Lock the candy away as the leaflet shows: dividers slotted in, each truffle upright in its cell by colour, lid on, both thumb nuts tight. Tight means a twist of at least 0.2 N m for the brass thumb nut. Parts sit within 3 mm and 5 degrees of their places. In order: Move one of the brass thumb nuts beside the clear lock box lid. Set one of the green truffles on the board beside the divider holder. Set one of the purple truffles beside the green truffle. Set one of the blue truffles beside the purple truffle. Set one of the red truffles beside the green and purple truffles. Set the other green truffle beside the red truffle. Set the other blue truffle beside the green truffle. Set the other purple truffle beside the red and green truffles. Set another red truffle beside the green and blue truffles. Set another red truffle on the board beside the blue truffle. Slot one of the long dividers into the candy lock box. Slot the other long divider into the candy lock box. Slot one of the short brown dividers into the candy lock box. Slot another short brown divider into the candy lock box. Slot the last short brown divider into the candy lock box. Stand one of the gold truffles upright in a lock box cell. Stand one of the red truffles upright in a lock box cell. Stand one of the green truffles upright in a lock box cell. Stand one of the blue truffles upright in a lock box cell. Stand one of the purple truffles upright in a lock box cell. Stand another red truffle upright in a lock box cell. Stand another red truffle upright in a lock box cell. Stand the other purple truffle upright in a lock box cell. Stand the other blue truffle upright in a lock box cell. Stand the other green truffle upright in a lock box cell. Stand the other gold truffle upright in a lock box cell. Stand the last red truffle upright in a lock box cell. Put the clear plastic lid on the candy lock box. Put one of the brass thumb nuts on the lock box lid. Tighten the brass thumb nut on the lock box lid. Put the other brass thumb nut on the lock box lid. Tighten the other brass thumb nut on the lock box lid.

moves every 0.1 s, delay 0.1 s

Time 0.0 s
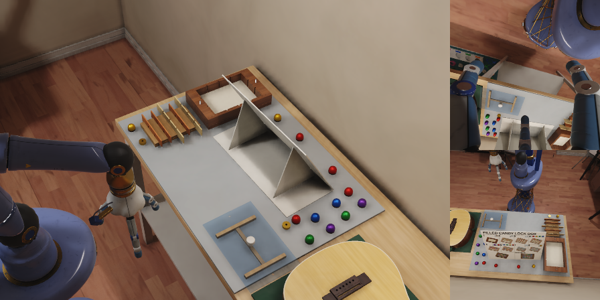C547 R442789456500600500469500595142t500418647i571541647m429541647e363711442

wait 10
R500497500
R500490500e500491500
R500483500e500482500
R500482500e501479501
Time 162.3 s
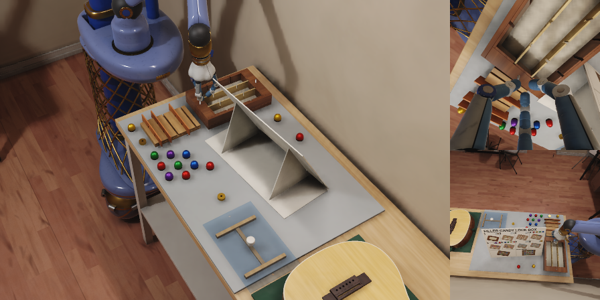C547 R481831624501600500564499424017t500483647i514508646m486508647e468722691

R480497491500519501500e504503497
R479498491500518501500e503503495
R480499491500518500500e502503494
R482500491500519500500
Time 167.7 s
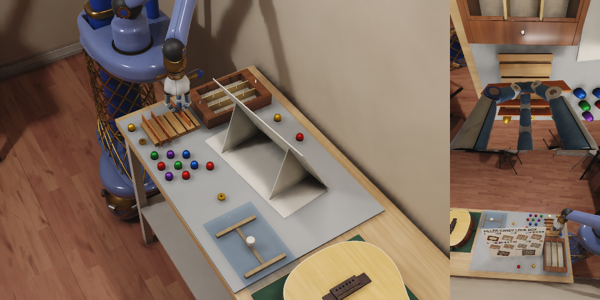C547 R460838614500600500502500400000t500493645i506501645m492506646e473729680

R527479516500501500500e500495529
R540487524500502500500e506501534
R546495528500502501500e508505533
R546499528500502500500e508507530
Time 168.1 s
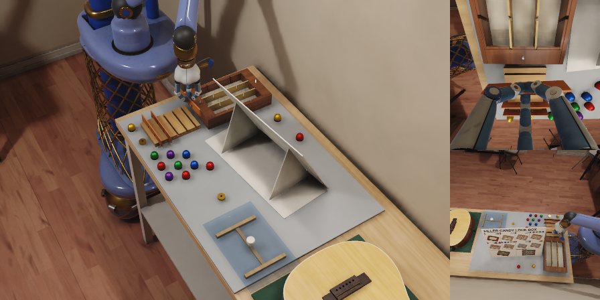C547 R475830623500600499500499400000t500493645i506501645m492506646e473727696

R546500527e507509527
R547501528500502500500e506510525
R547501528e507512523
R546501527500501500500e507513520
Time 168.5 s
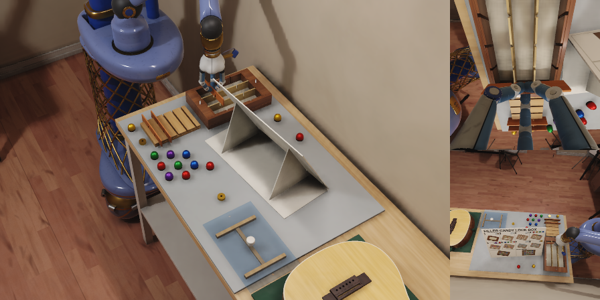C547 R493830634499600499498499400000t500493645i506501645m492506646e476731705

R544504526500501500500m530481473e508514516
R540507523500502499500e508514513
R527511516e507512507
R513512508e506509502
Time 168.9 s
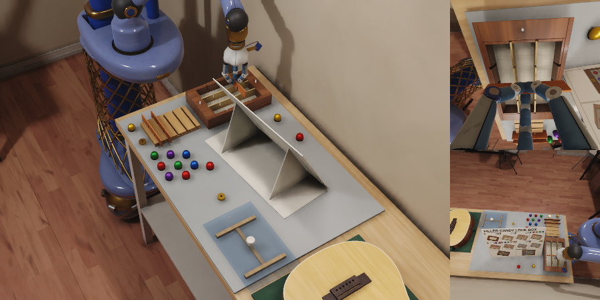C547 R514832647498600499495498400000t500493645i506501645m492506646e480738714

R504507502
R501502500
hold
hold
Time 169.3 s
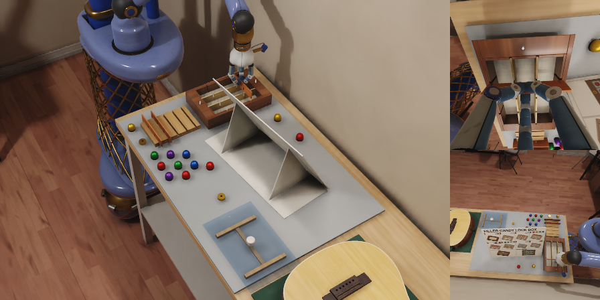C547 R516835648499600499495499400000t500493645i506501645m492506646e481740714

hold
R500501500
R500503500
R500504500500500501500
R500505500
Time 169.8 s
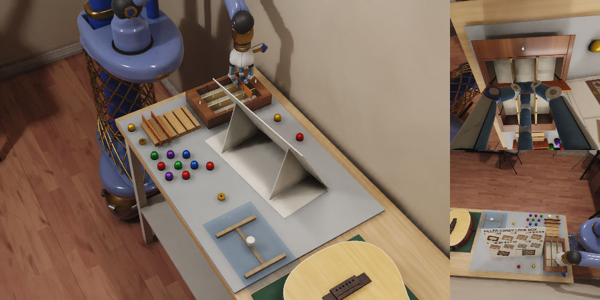C547 R516836648499600499495499400000t500493645i506501645m492506646e481740714

R500505500
R500505500
R500505500
R500505500
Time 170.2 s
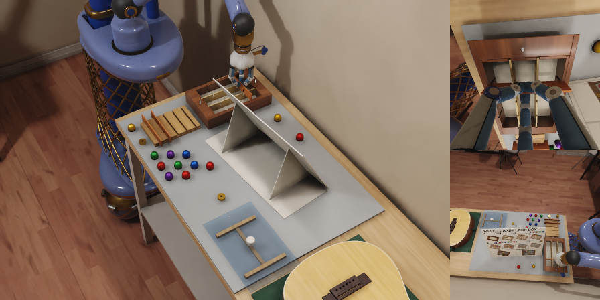C547 R516838648498600499495499400000t500493645i506501645m492506646e482741714

R500505500
R500505500
R500505500
R500505500
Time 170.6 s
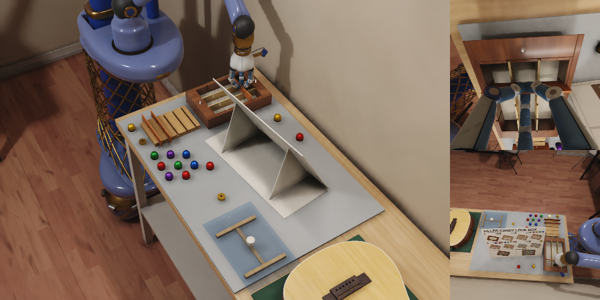C547 R516841648498600499495499400000t500493645i506501645m492506646e483742713

R500505500
R500505500
R500505500
R500505500
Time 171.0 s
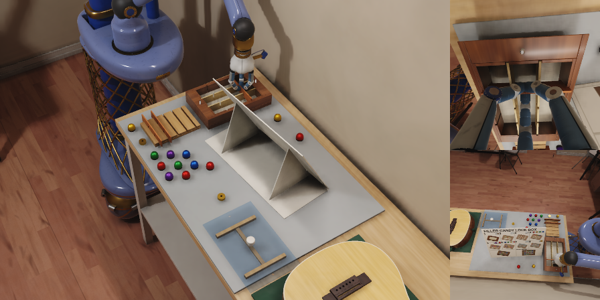C547 R516843648498600499495499400000t500493645i506501645m492506646e483743713

R500505500
R500505500
R500503501
R500501501
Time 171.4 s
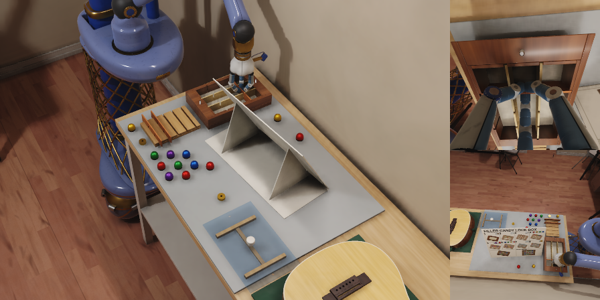C547 R516845648498600499495499400000t500493645i506501645m492506646e484744713

R500500500
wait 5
Rt500515491i480490486m521487485
Rt500504498i495497497m506497497
Rt500499500i501500500m499500500
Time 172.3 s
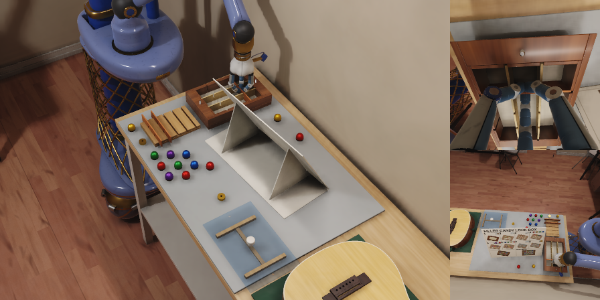C547 R516845648498600499495499400000t500493645i506501645m492506646e484744713

Rt500499500i501501500m499500500
Rt500498499i501501499m499500499
Rt500498499i502501499m499501499
Ri503502499m499501499
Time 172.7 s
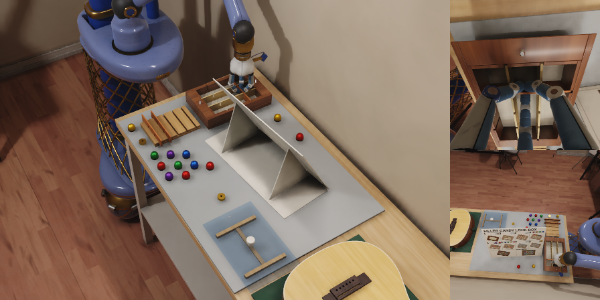C547 R516845648498600499495499400004t500490646i507502645m489507647e484744713

Ri503502500
hold
Ri503502502
Ri503503502
hold
Ri503503502
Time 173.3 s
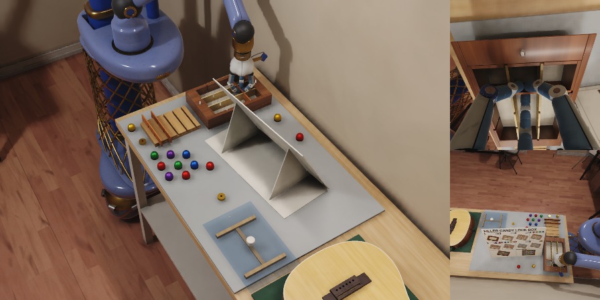C547 R516845648499600499495499400007t500489645i509503644m488508646e484744713

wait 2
Re498496496
Re492483484
R499501499i503502502e487474473
Re485473469
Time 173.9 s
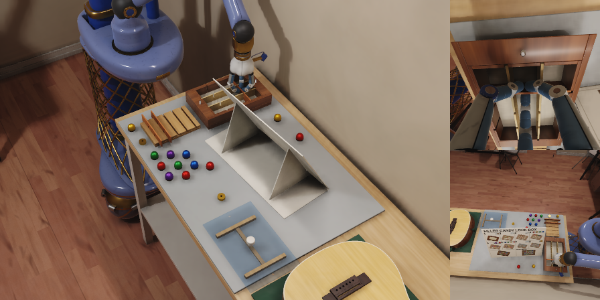C547 R516845648499600499495499400008t500489645i509504645m488508646e482740710

R500500499e485477468
Ri502503502e486481469
Re486485470
Re486488470
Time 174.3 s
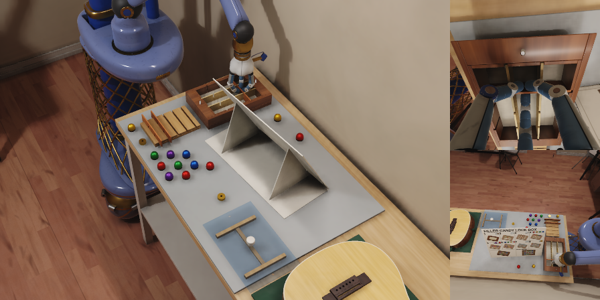C547 R516845648499600499495499400008t500489645i510503645m488508646e474728693

R500500498e487490471
R500500498500501500500e488493474
Ri502504501e492496483
hold
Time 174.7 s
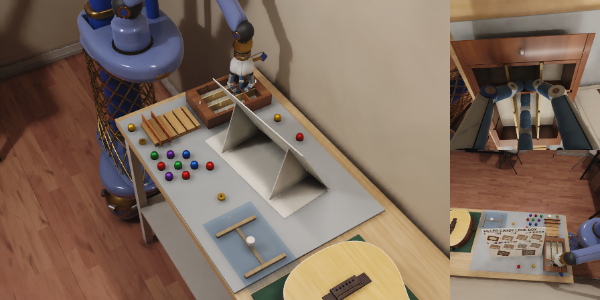C547 R516845648499600499495499400008t500489645i509503645m488508646e470725684

R500500499500500501500
Ri502504501
R499501499500500500500
R498495498t500497501i506507502m498500500
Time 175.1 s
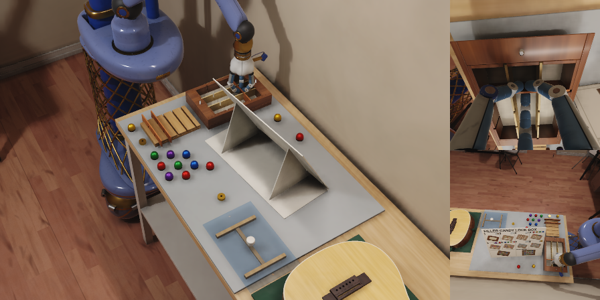C547 R516845648498600499495499400008t500489645i509503645m488508646e469725683

R495481497t500496501i507509502
R486472492t500495501i507508502
R472473484t500497501i502503501
R461480478501499500500i499498500
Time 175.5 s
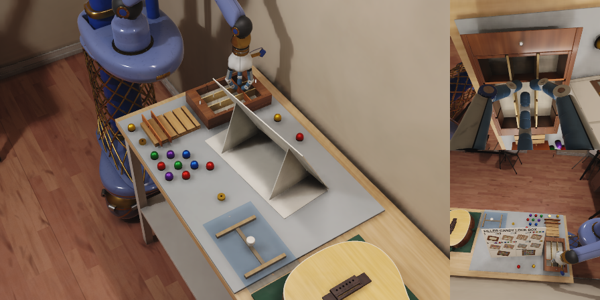C547 R513838646499600498495498400017t500485646i515511647m487508646e464721683

R455489474501498500500
R453496473i498497499
R453499472500499501500
R454499473500498501500
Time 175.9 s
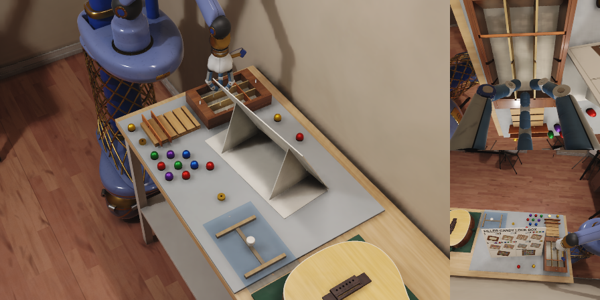C547 R494832635500600499497499400017t500483647i515509647m486508646e453714679

R454499473
R454499472500499500500
R453499472500499500500
R453499473500499500500
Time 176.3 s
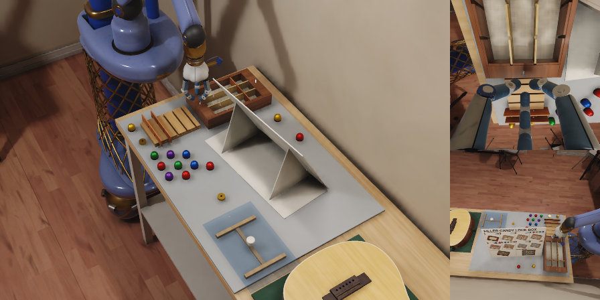C547 R471832621500600499499499400017t500483647i515508647m486508646e442711671

R453499473500499500500
R456504473500499501500
R461512476500499501500
R470517482500499500500
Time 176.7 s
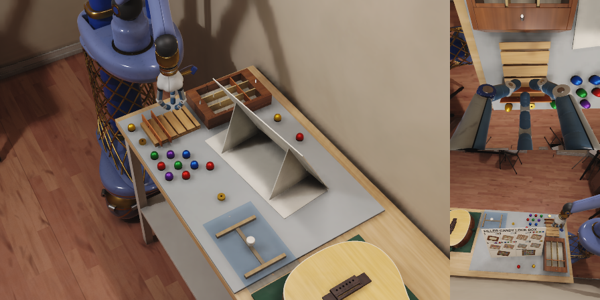C547 R453832610500600500501500400017t500483647i515508647m486508646e438711666

R483517490
R494514497
hold
hold
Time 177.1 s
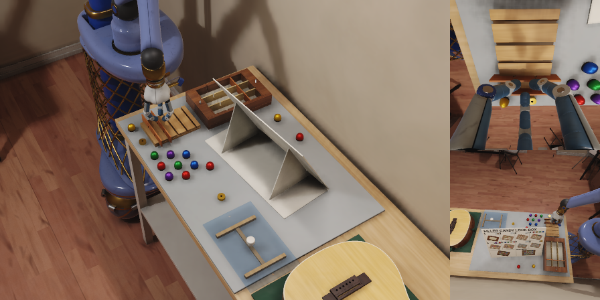C547 R445840605501600500502500400017t500483647i515508647m486508646e437715658

hold
R500500500
hold
hold
R501509500
